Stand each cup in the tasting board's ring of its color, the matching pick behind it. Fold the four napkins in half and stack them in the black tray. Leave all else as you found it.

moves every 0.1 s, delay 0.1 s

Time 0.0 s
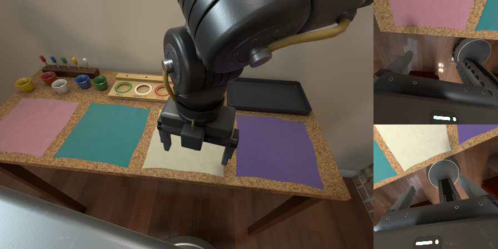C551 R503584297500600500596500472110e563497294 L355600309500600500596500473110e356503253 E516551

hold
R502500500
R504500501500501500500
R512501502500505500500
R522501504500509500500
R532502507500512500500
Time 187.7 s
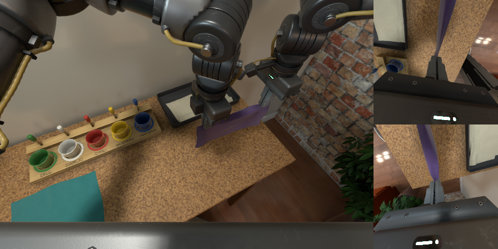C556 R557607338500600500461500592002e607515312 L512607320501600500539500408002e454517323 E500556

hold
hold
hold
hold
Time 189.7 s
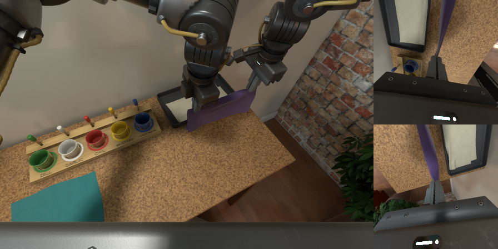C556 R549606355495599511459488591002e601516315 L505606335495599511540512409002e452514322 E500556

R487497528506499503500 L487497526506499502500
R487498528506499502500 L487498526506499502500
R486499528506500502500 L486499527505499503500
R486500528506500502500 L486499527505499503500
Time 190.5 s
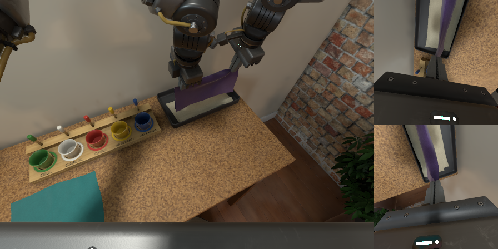C556 R538605378488596525459472587002e591519321 L494605357489596525540528413002e450511321 E500556

R486501528505500503500 L486500527505500503500
R487501528506500502500 L487500527506500503500
R487500527506500502500 L487501526506499502500
R487501526505500502500 L487501525505499502500
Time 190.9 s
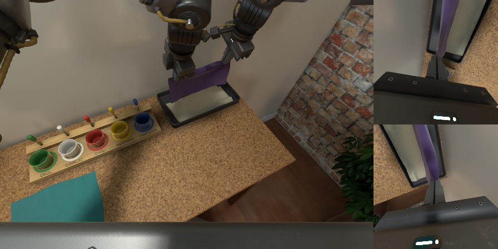C556 R533605389485594532460465584002e585522324 L489605368485594532540535415002e450513322 E500556

R487503525504500502500 L487504524504499502500
R489507522504500501500 L489507521503500502500
R492512518503500501500 L491511517503500501500
R494514514502500501500 L494514514502500501500
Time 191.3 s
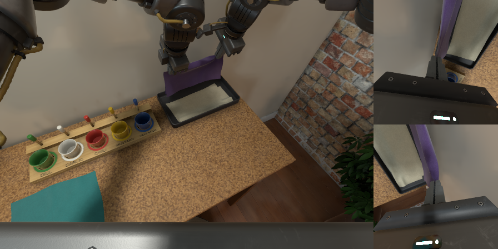C556 R528607399483592536460460582002e578527326 L484607378483592536540540418002e450516324 E500556

R495514510 L495514510
R496512508502500500500 L496512508501500501500
R497508506 L496508505
R498504503 L498504503
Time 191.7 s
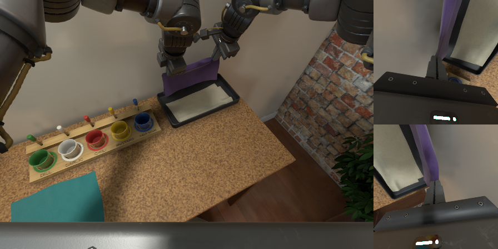C556 R526613403482591538460458582002e574532328 L482613382482591538539542418002e450521325 E500556

R500501501
hold
hold
hold
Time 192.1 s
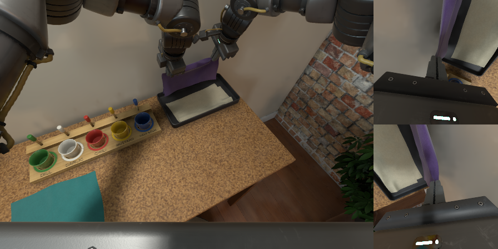C556 R526613404482591538460458581002e573533328 L482613382482591538539542418002e450522326 E500556

hold
hold
hold
hold
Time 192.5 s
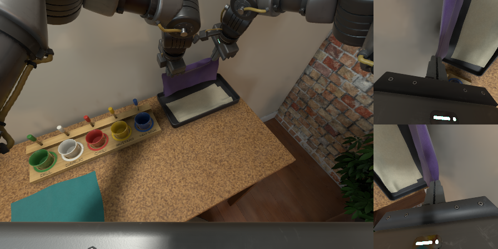C556 R526613404482591538460458582002e573533328 L482613382482591538539542418002e450522326 E500556

hold
hold
hold
hold
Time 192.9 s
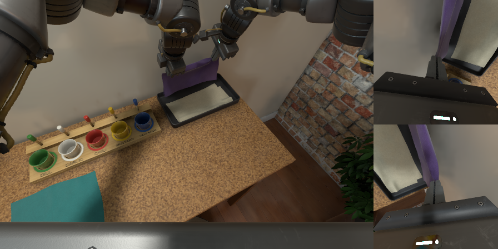C556 R526613403482591538460458582002e573533328 L482613382482591538539542418002e450522326 E500556

hold
hold
hold
hold
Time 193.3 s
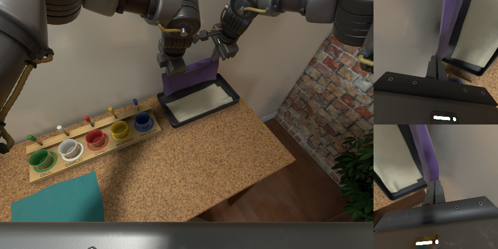C556 R526613404482591538460458582002e573533328 L482613382482591538539542418002e450522326 E500556

hold
hold
R500500500 L500501500
R500502500 L500503500
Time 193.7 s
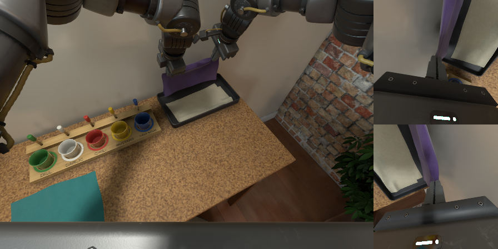C556 R526613404482591538460458582002e573533328 L482613382482591538539542418002e450522326 E500556

R500506500 L500506499
R500510500 L500509499
R501511499e499503501 L500511499
R502511497 L501511498
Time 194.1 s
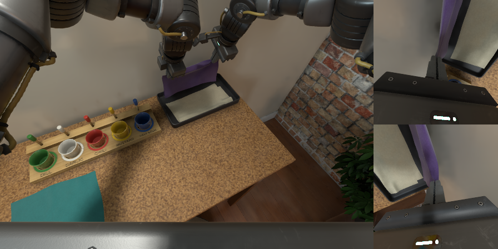C556 R526616404482591538460458582002e573534329 L482616382482591538539542418002e450524326 E500556

R503508494499500500500 L503509494500500499500
R504506491 L504507490499500499500
R505505489 L505505488
R506505488499500499500 L505504488499500500500
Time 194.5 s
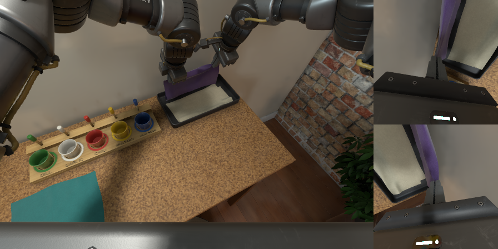C556 R527619401482591537460459582002e575535329 L484620380482591537540541418002e450526327 E500556

R506506488 L505505489499500500500
R505507489499500499500 L505507489498500499500
R505508490498500499500 L505508489
R505508490 L505508490498500499500e504502500
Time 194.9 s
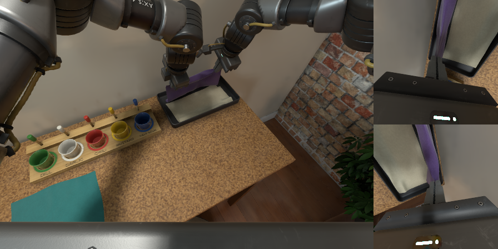C556 R529622396483592536460460583002e579535328 L486622375483592536540539417002e451527327 E500556

R505508490498500499500 L505508490
R505508490498500499500 L505508490498500499500
R505509490498500499500 L504509490498500499500
R504510491498500499500 L504510490497500499500
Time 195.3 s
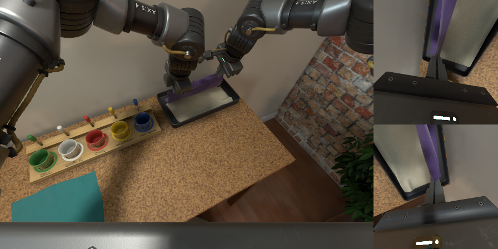C556 R531625392484593533460463584002e581536328 L488625371484593534541537416002e451528327 E500556

R504510492498500499500 L504510491497500499500
R505510492497500499500 L504510491497500499500
R505510491497500499500 L504510491498500499500
R505510491497500498500 L504510491498500499500
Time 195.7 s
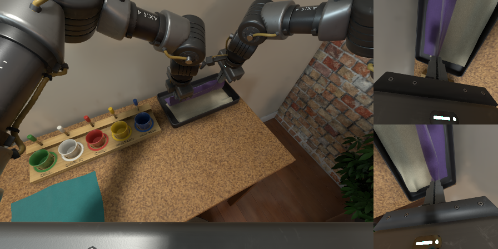C556 R533630389485594530459467585002e583538328 L489630368486594530541533415002e452531327 E500556

R504510491498500498500 L504510491497500499500
R504510492498500498500 L504510492497500499500
R504510492497500499500 L503510492497500499500
R504511492497500499500 L503511492497500498500
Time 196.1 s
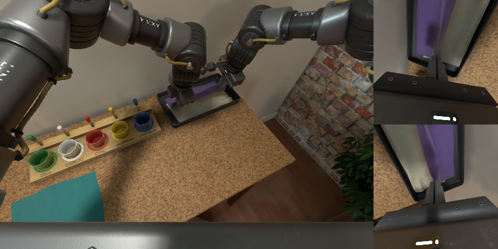C556 R535634385487595527458470586002e583540328 L491634364487596527542530414002e452534328 E500556

R504511493497500499500 L503511492497500498500
R503511493497500498500 L503512493497500499500
R503511494497500498500 L503512493497500499500
R504512493498500498500 L503512493497500499500
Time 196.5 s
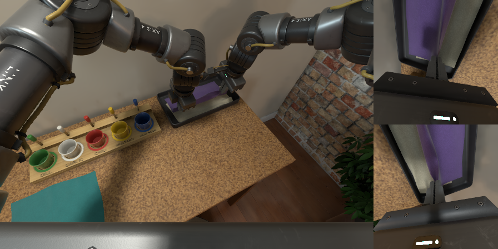C556 R536638382489597522458475587002e583542328 L492639361489597522542525413002e452537329 E500556

R504511494498500498500 L503510494498500498500e502504500
R503510495498500499500e496502501 L503509494498500499500e501504500
R502506496498500499500e497499501 L501506496498500499500e501503500
R501502498 L501503498e499504501
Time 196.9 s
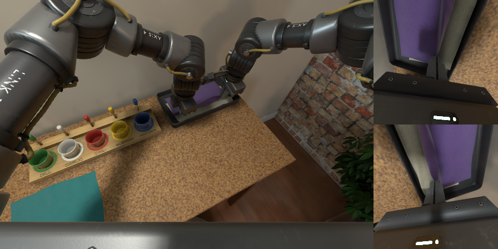C556 R537643380491598519457478588002e582544328 L494642359491598519542522412002e452539329 E500556

R500501499 L500502499e501501500
Le500501500
hold
hold
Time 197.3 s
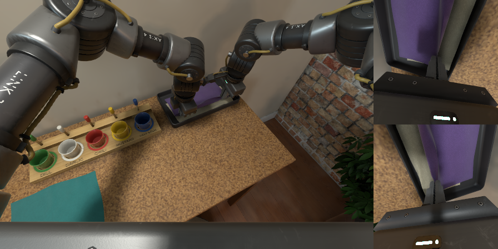C556 R537643380491598519457479588002e581544329 L494643359491598519543521412002e452540329 E500556

R500500500
R500500500500500500520 L499499500500500500520
hold
hold
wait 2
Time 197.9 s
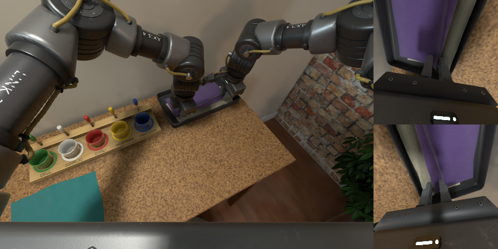C556 R537643380491598519457479588022e582544329 L494643359491598519543521412022e452540329 E500556

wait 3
R500496500 L501496499
R500491499 L501491499
R500483499 L500484499
R501477497500500500503 L499478498500500500503
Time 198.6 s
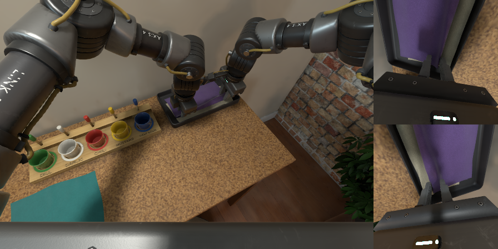C556 R537641380491598519457479588022e582543328 L494641358491598519543521412022e452539329 E500556

R500474492499501499500 L498474495499501500500
R499472486497503499509 L497472490497503499508
R497471476495505498500 L494470484495505498500
R496471469494507497503 L491470479494506497503e477474497
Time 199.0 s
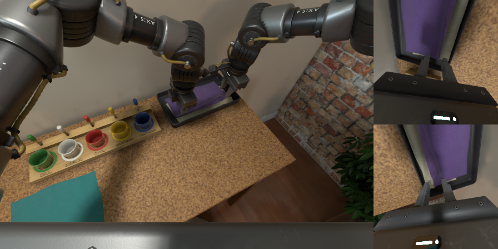C556 R537631377492598518459481589031e584536327 L493632356492598517541519411030e448532328 E500556

R493475466494508497500 L487475478494508498500
R491482466495510498500 L484482481495510498500
R488491466496512499500e496491499 L481492485496512499500
R486498466497513499500e494494500 L480498489497513499500
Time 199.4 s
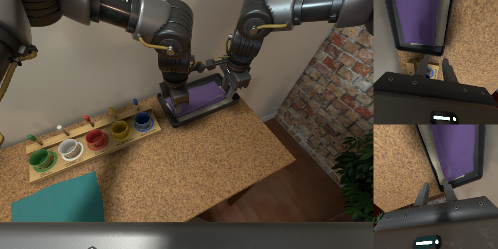C556 R535622366496599512467488593034e584528326 L489622349496599511533512406033e439523327 E500556

R484502466497514500500 L479501490498514500500
R483502466497514500503 L478502490498514500503
R481502465498514500500 L478502489498514500500
R481502465498514500500 L479501489498514500500
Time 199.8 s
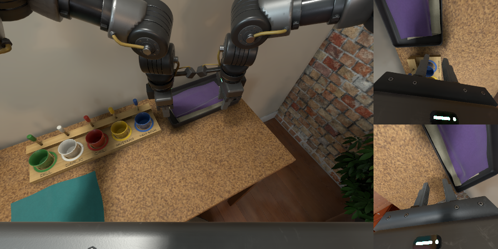C556 R529621350499600508487492599034e582527326 L480621344499600508513508401036e429521327 E500556

R481502466498514500500 L480501489498514500500
R481501466498514500500 L481501490498514500500
R480501466498514500500e478496502 L482501490498514500500e483495496
R479501466498514500500e473488500 L483501490498514500503
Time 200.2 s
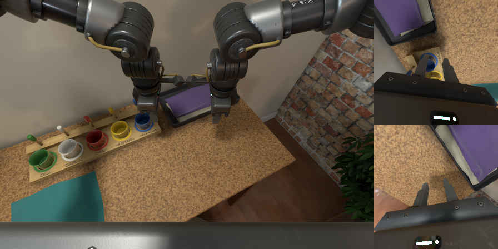C556 R521622337500600506507494600037e576529327 L472622340501600506493506400036e420520326 E500556

R478501465498514500503e472490500 L483501489498514500500
R478502466498514500500e475497501 L483502489498514500503
R477502466497514501500e475503501 L483502489499514501500
R477502466498514501503e472503500 L484502489499514501500
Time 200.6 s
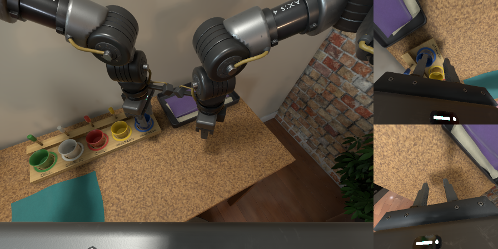C556 R512622323501600504526496596038e565526328 L465623336501600503473503404039e414519324 E500556

R477501466498514501500 L486501489498514501500
R477501468498513501500 L486501489498513501500
R481501475498511501500 L489500491499510501500
R488501484499508500500 L493500494499507500500
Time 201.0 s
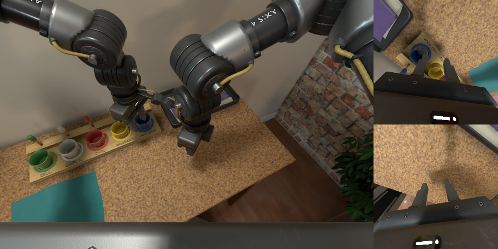C556 R502623309500600501544499590041e554527327 L459623331501600501455501411039e409518323 E500556

R494500492 L497500498
hold
hold
hold
